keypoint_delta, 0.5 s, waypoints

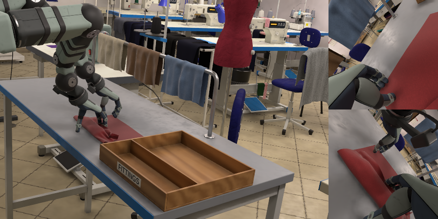R -210 521 1383, -1 100 0, 81 1 59, 76, tips 13 -4 105, 18 84 105, 3 83 105, -11 83 103. L -158 521 1539, 2 100 0, -91 2 -41, 25, tips 13 -21 105, 18 -58 105, 3 -58 105, -11 -59 102. Base. Camera 1354, 3 30 95, 100 -9 0

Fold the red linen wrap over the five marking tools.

R496500496504500503496500497t500500500i500500500m500500500r500500500 L498504500496499497505499501t501499499i501499500m500500500r500500500 B500500500
